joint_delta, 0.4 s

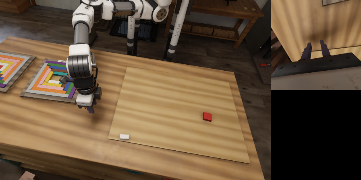R joints 56 101 -92 77 -78 91 104, 813 -183 81, -1 1 -100, -99 -11 1, 31. Torso joints 578. Base. Camera 1125 13 641, -61 -6 -79, -17 98 6

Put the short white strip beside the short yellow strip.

R374492487433497494544500 B500500500
